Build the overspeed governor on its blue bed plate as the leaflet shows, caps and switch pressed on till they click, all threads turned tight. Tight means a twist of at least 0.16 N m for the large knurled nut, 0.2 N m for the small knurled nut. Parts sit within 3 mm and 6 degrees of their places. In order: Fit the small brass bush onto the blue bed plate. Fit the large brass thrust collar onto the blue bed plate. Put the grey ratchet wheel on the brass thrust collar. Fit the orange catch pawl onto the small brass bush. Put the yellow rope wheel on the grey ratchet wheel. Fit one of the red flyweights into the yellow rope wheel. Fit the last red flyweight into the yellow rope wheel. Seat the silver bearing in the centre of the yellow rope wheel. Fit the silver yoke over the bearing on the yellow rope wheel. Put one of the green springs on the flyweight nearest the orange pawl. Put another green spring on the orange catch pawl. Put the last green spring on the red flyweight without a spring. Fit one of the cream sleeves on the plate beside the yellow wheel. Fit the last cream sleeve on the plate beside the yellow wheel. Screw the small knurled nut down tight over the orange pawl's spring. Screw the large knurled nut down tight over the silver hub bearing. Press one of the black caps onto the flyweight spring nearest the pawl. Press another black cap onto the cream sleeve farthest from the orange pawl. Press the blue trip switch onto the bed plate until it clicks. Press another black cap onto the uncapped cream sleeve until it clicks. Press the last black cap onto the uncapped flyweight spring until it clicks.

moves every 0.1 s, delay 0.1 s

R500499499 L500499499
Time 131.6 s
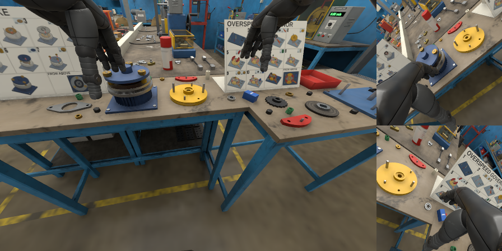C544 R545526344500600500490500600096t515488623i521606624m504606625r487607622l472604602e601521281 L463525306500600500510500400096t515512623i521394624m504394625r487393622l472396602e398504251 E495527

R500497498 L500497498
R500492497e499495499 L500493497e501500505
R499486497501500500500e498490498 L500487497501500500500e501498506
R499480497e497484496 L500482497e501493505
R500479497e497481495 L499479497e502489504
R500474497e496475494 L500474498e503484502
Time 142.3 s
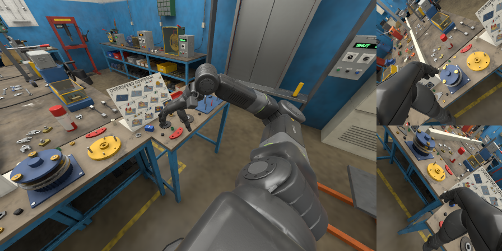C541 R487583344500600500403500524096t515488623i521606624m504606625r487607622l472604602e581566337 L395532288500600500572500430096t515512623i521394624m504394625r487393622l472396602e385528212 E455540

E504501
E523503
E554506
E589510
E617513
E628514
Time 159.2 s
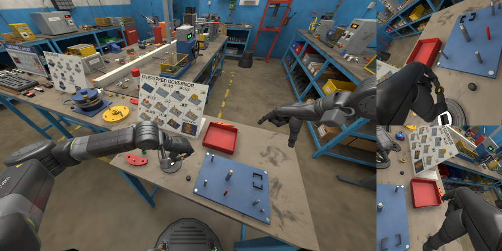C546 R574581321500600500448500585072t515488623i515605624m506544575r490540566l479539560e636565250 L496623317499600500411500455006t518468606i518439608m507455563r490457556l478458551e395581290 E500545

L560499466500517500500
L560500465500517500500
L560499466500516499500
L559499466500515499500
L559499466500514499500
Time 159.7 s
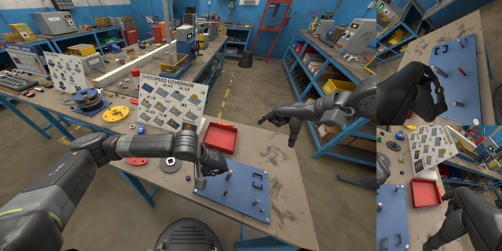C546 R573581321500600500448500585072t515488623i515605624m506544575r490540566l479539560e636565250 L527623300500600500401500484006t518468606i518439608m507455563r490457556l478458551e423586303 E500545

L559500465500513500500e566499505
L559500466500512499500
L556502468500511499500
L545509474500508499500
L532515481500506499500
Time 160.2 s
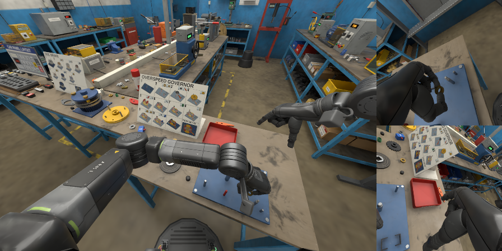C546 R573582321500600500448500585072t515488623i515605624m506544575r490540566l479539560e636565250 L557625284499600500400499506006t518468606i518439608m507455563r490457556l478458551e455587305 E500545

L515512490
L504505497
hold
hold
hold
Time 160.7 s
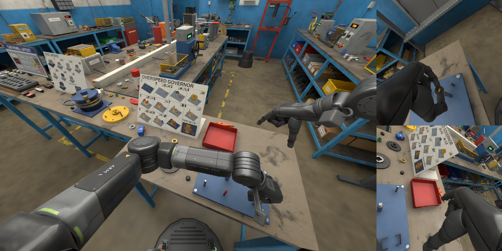C546 R573582321500600500448500585072t515488623i515605624m506544575r490540566l479539560e636565250 L564629281500600500400500509006t518468606i518439608m507455563r490457556l478458551e464589303 E500545

hold
hold
L498498500
hold
hold
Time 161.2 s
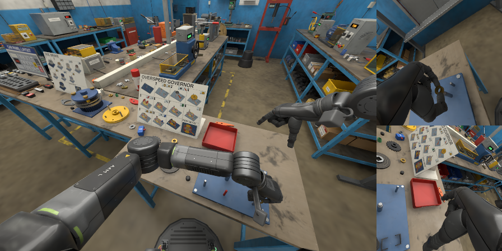C546 R573582321500600500448500585072t515488623i515605624m506544575r490540566l479539560e635565250 L564629281500600500400500509006t518468606i518439608m507455563r490457556l478458551e464589303 E500545

hold
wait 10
L499500500501500499500
L499501501501500498500
L498503501
L498504501
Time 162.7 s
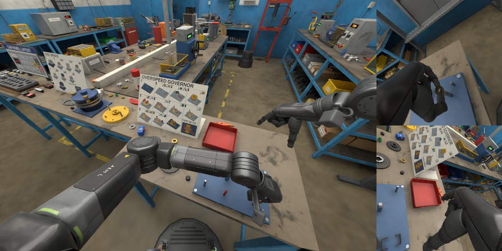C546 R573582321500600500448500585072t515488623i515605624m506544575r490540566l479539560e635565250 L564629281501600501400501509006t518468606i518439608m507455563r490457556l478458551e463590303 E500545

L499505500
L500506500
L499510499
L499514499
L498518500
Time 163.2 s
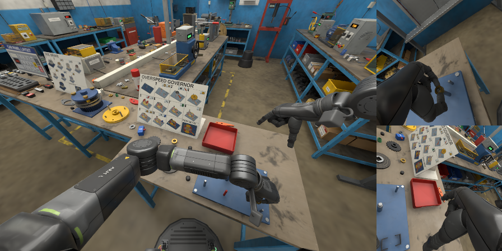C546 R573582321500600500448500585072t515488623i515605624m506544575r490540566l479539560e635565250 L564633281502600501400502509006t518468606i518439608m507455563r490457556l478458551e463591302 E500545

L499520500
L499520500e499515492
L499517500e499519489
L499511500e499515491
L499506499
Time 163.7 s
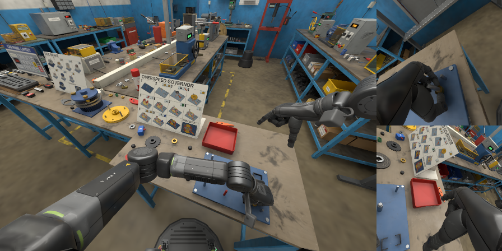C546 R573581321500600500448500585072t515488623i515605624m506544575r490540566l479539560e635565250 L564642282502600500400502509006t518468606i518439608m507455563r490457556l478458551e462598298 E500545

hold
hold
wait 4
Lt500497499i501505498
L499499499t500499500i500501500
Lt500501500i500499500
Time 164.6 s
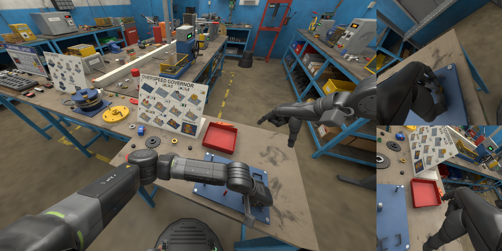C546 R573581321500600500448500585072t515488623i515605624m506544575r490540566l479539560e636565250 L564643282502600500400502509006t518468606i519439608m507455563r490457556l478458551e462599297 E500545

L499498499t500502500i500498500
L499493499t500503500i500498500
L499486499t500503500i500497500
L499479499t499505500i499495499m500501503r500501502l500501501
L498474500t500502500i499497500m500501506r500503503l501502505
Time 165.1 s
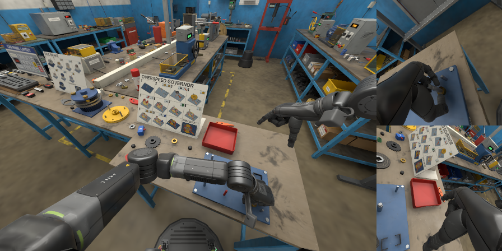C546 R573581321500600500448500585072t515488623i515605624m506544575r490540566l479539560e635565250 L564640281502600500400502509011t518472606i518436608m507455563r490457556l478458551e462599298 E500545

L498466500t499506500i498493500m500500506r500501505l500501503
L496461502t498510500i498490500m500500507r500501503l501502505e502474514
L486462509499498500500t498509501i499491500m500500505r500501506l500500503e491465520
R496499501t500503501i500492502 L473467518498496500500t499505500m500500504r500501505e476460523
R483502507499500501500t500508502i500486502 L459479527498495500500r500500504l500500502e458471519
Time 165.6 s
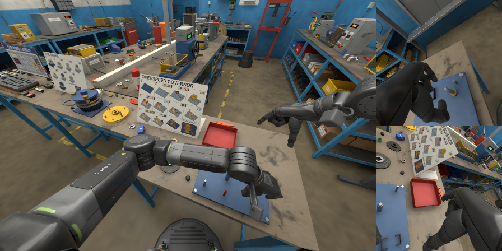C546 R573582321500600500448500585072t515488623i515605624m506544575r490540566l479539560e635565251 L560623284502600500400502507028t516483607i516424608m507456573r490460563l478460557e461588304 E500545

R466507513499501502500t500511501i500484497 L448490534498494500500
R452517520498501503500t500512500i500488493 L441497540497493501500r500500501
R444526523498502504500t500509498i500490486 L439499542496492501500l501500501
R442532524497502505500t500509493i501490486 L439499541497492500500
R442533523497502506500t500512486i500496493 L439500540497491500500l500501501
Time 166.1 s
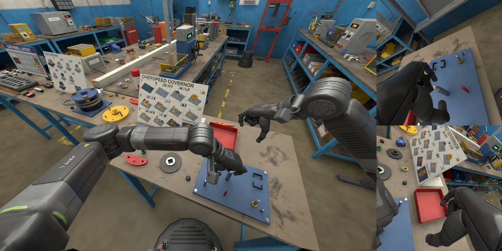C546 R553590329495600497450500586044t515504624i515582615m506544575r490540566l479539560e626578269 L533619301502600496400502495029t516483607i516423608m507456574r490460566l479460559e434580308 E500545

R442533522497503507500t501511485i501497496 L439499540497490501500
R442533522497503507500t500508493i500499499 L439499540496490501500
R443533522497503507500t500508502i502489495m500500498r500500498l500501498 L439499540496490500500
R443533523497503507500t500501497i500499499m500499500r500500501l500501500 L439499540496490500500e457491479
R442533524497503508500t500506495i501495498m500500499r500500499l500500499 L438499541497489500500e462490479
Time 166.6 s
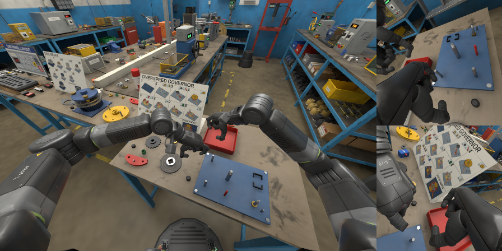C546 R524607340483598490453501588024t516519612i517572606m506544574r490540565l479539559e606594285 L502619321504599490402501478029t516483607i516423608m507456574r490460566l478461560e406579298 E500545

R443533523497503508500t500498495i499505501m500500501r500500501l500500501 L439499541497490500500
R444533523498503507500 L439499540497490499500
R444534523498503507500 L439499541497491499500
R444535523498503506500 L439499541497491500500
R448536521498503506500 L441502540497492500500
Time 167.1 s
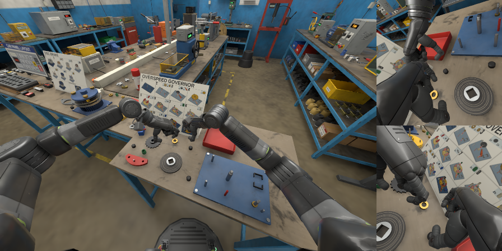C546 R494623351471595485457501590027t516518606i516576607m506544574r490540566l478539560e582604293 L471619342507599485408501461029t516483607i516423608m507456574r490460566l478461560e391575288 E500545

R462534516 L447514535498493500500e496500496
R477531510500501503500 L455528530498493500500
R491519505 L473537518499495500500
L490537507499497500500
R503500500501501501500 L499524500
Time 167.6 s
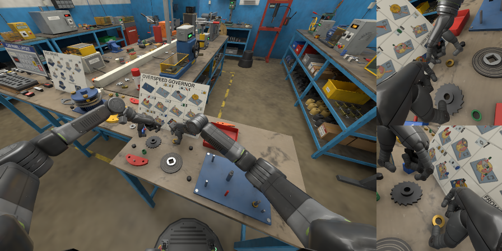C546 R479637357466593484458501591027t516518606i516576607m506544574r490540566l478539560e567608294 L450631356510598482413500451029t516483607i516423608m507456574r490460566l478461560e390577285 E500545

L502508499
hold
hold
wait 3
R503499499 L503498499
hold
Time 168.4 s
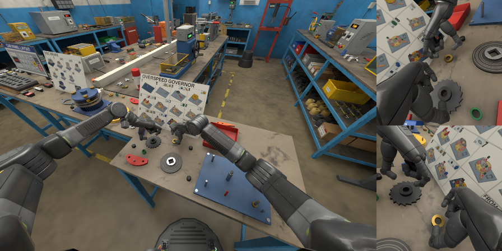C546 R479638357466593485459500591027t516518606i516576607m506544574r490540566l478539560e567609293 L449635356510598482413500451029t516483607i516423608m507456574r490460566l478461560e391580285 E500545

hold
hold
R501505499 L501506498500499500500
R501512500 L501513498
R501516499 L501518498
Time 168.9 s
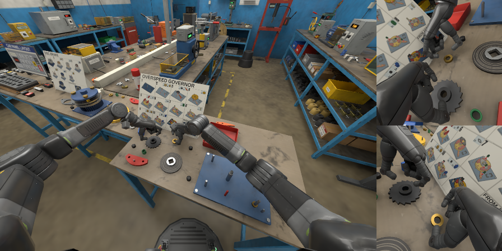C546 R480639357466593485459500591027t516518606i516576607m506544574r490540566l478539560e567609293 L450637356510598482413500450029t516483607i516423608m507456574r490460566l478461560e391581285 E500545

R501514499 L501515499
R501511499 L501513499
R501508500 L501508499
R501504499 L501504499
hold
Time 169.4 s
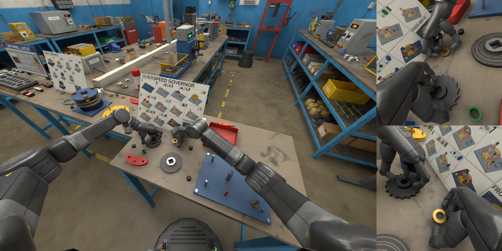C546 R480646357466593485459500591027t516518606i516576607m506544574r490540566l478539560e566611291 L450644356510598482413500450029t516483607i516423608m507456574r490460566l478461560e392584285 E500545

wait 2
R501500499t501505500i501495500
R501501499
hold
Ri500495500
hold
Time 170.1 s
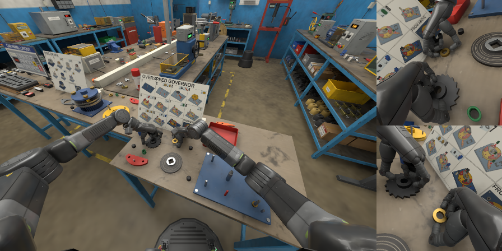C546 R480646357466593485459500591021t517521606i517572607m506544574r490540566l478539560e566611291 L450644356510598482413500450029t516483607i516423608m507456574r490460566l478461560e392584285 E500545

Rt499502500i500496500
Rt499504500i500496500
Ri501496500
R501501499500500500500t499500500i500499500
Rt500503499i501497498m500500498r500500499l501500499
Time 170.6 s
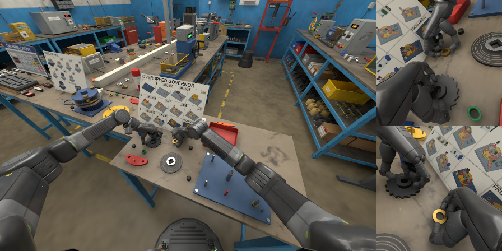C546 R480646357466593485459500591017t517523606i517567608m506544574r490540566l478539560e566611291 L450644356511598482413500450029t516483607i516423608m507456574r490460566l478461560e392584285 E500545

Rt500506498i501494497m500500497r500500497l501500497
Rt500507498i501493497m500500497 Lt501495500i500505500
Rt500507498i501492497m500500497r500500497l501500497 L501501499
Rm500500497r500500497l501500498 Li501505500
Rm500500497l500500498 Lt501497500i501505500
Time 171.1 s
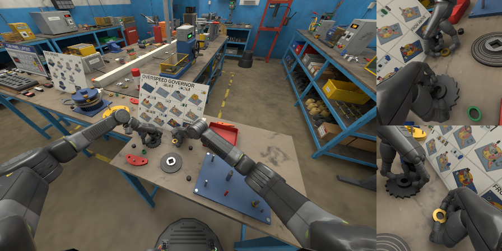C546 R480646357466593485459500591015t518525606i517567607m506544571r490540563l479539557e566611291 L450644356510598482413500450023t516480607i516427608m507456574r490460566l478461560e392585285 E500545

Rm500500497r500500497l500500498 Lt500498500i500505500
Lt500498500i500499500
Rm500500497r500501497l500501498 Lt499500500i500503499
Lt500494498i502508497m500500498r500499498l501499498
Rm500500497r500501498l500501498 L500500499t500489496i502514494m500500497r500500497
Lt501487496i503515493m500500497l501499497
Lt501485495i503516493m500500497r500500497
R501500500m500501499r500501499l500501499 Lt501485496m500500497r500500497l500500498
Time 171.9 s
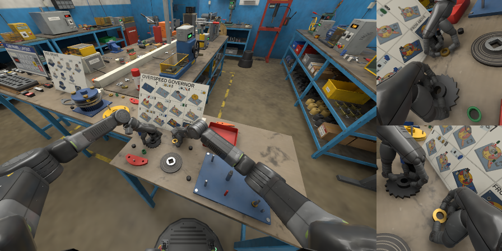C546 R480646357466593485459500591015t518525606i517567607m506544564r490541557l478541552e566611292 L450644356510598482413500450019t517477606i517431607m507456571r490460563l479460557e392585285 E500545

R501495500 Lm500500497r500500497l500500498
R502489499 L501499499i502517493m500500497r500500497l500500498
R505482495500499500500t500505498r499502499 L501495499
R511480490500498500500t500502499i501494498 L501489498m500500497r500499497l500499498
R520481483500497500500i501495498r500501500 L507482496t501487495i503515493m500500497l500499498e495490499
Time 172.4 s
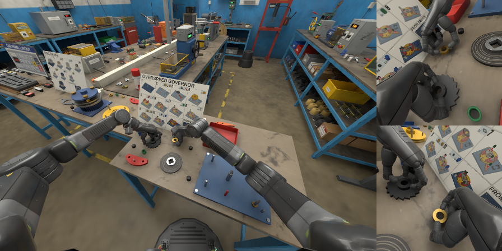C546 R480643357466593484459500591015t517526606i517567608m506545563r490542556l478542551e567610292 L450644356510598482413500450018t517477607i517431608m507456567r491460559l479460554e392584285 E500545

R527483476500495500500m500500501r500500501l501500501 L515478492501499500500t501486494m500500497l500499498
R533484470500493501500 L524478487500498500500t501485494i503516492m500499498r499499499l500499498
R538484467500491501500t500503499i501494498e543496486 L530481482500498500500
R543483463500489500500t500504498 L537482479500497500500r499499499
R546482459499487500500t500505498i501493497m500500499r500500499l500500499 L542483476500497500500
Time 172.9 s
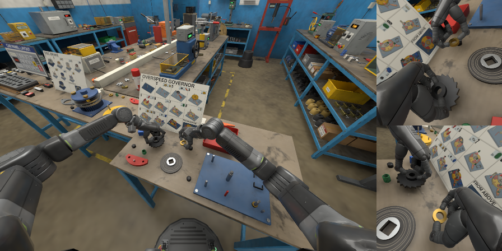C546 R494634345467593482450499587015t517525607i517567608m506545564r490543557l479542552e584610287 L458636351511598482415500448019t517477607i517431608m507455563r490458557l478458551e390581284 E500545

R550480455499485500500i501492497 L549482472500496500500
R552480454499484500500t500506497i501491496 L553481469500495500500
R554479453499484500500 L558480466500495499500
R554479453499485500500 L556482467500495499500e519498517
R553480454499486500500r500501500 L546494473e520502515
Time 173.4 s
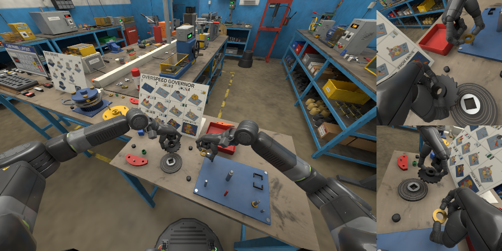C546 R519625324473593475431500572015t517526606i517567608m506545563r490543556l478542551e610602274 L482628338512598483419500442019t517477607i517431608m507455563r490458556l478458551e393580288 E500545

R550483455499487500500 L532503481500498500500e517506511
R540493463499490500500 L516506490e510507505
R527504474499494500500 Le504503502
R513506486 L498498500
R504503495t500503499i501493498
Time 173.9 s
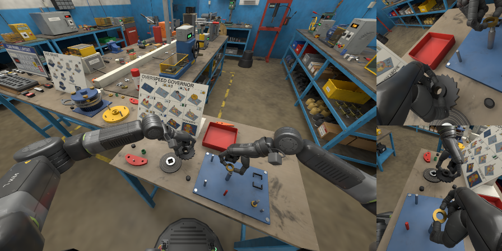C546 R541620305478593470419500558015t517526606i517567608m506545563r490543556l478542551e629586255 L497628330512598484421500439019t517477607i517431608m507455563r490458556l478458551e399581293 E500545

Rt500501499i501495498
Rm500500501r500499501l500500501
R499499499500499500500
Rm500500502l501499501
hold
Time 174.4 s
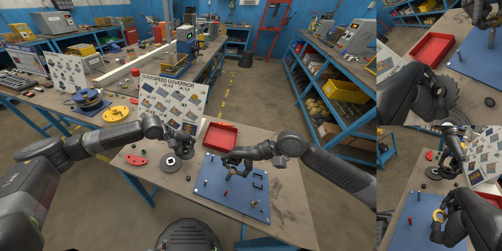C546 R543621304479593469418500558015t517525606i517567608m506545564r490542557l478542552e630585253 L497628330513598483421500439019t517477607i517431608m507455563r490458556l478458551e399581293 E500545

hold
hold
hold
R498499499 L498499499
L497499499
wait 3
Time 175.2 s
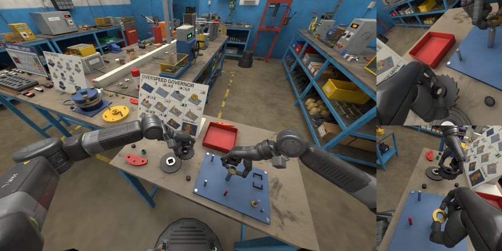C546 R543621304479593469418500557015t517525606i517567608m506545565r490542557l479541552e630585253 L496628330513598483421500439019t517477607i517431608m507455563r490458556l478458551e398581292 E500545

R499500500498500499500
R498501501497500498500
R498503501497500499500
R498504499
R499505499
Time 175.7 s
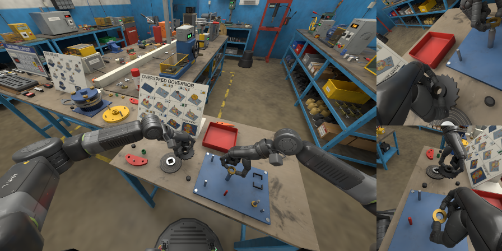C546 R542622304480592466418504557015t517525606i517567608m506545565r490542557l479541552e629587255 L496628330513598483421500439019t517477607i517431608m507455563r490458556l478458551e398581292 E500545

R500505499
R500508499
R499511498
R499515498
R499518499
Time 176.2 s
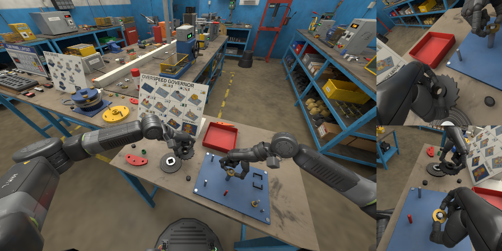C546 R542627304480592466418504557015t517525606i517567608m506545565r490542557l479541552e628588254 L496628330513598483421500439019t517477607i517431608m507455563r490458556l478458551e398581293 E500545

R499520499
R499521499
R499520499
R499519499
R499516499
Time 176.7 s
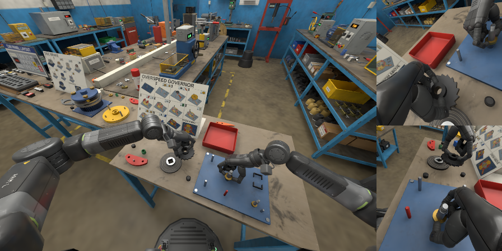C546 R542638304480592465418503557015t517525606i517567608m506545565r490542557l479541552e627592253 L496628330513598483421500439019t517477607i517431608m507455563r490458556l478458551e398581293 E500545

R499513499
R499509499
R499505499
hold
Rt501503499r500500501
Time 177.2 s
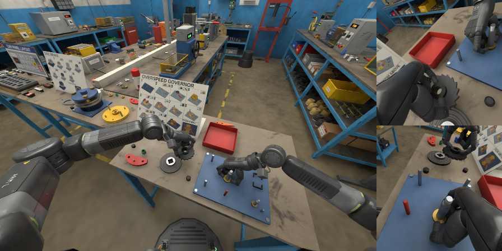C546 R542643304480592466418503557015t517525607i518566607m506545565r490542557l479541552e626594252 L496628330513598483421500439019t517477607i517431608m507455563r490458556l478458551e398581293 E500545

Rm500500499r499500500
Rt501504498i501494498l500501499
Rt501505498m500500498r500501499
Rt500503499i500497499m500500499
R499499499t499500500i500499500m500500501r500500501l500499501
Rt500499500i500501500r500499501
Rt500498500i500502500
R499496499t500497500i500503500
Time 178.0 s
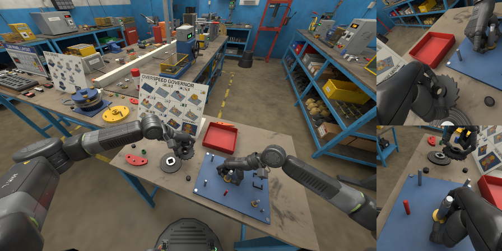C546 R542643304480592466418503557016t517524607i517567608m506545564r490542558l478541552e626594252 L496628330513598483421500439019t517477607i517431608m507455563r490458556l478458551e398581293 E500545

R499490499t500497500i500503500
R500482499t499495500i499506500m500499504r500500502l501499502
R500476499t499497500m500499506r500499504l501499504
R500470499m500500506 L506493495500499500500
R499464499m500500505r500500504 L518485488500498500500
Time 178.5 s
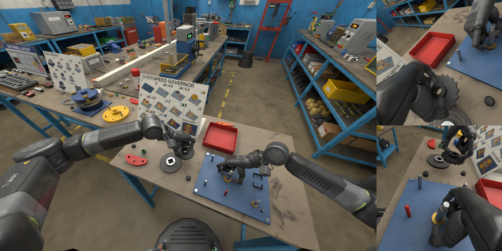C546 R542637304480592466418503557025t517519607i517573607m506544568r490541560l479540554e627592252 L496628330513598483421500439019t517477607i517431608m507455563r490458556l478458551e398581293 E500545

R504459501501502499500l500500502 L534480479501498500500
R511457504503504498500m500499502r500500502 L548480471500497500500
R524460509507509495500m500500501r500500502l500500502 L557482466500495500500
R539466515512515491500m500500501 L559484465500494500500
R550471520515520488500r500499501l500500501 L559484465501495500500e559503519
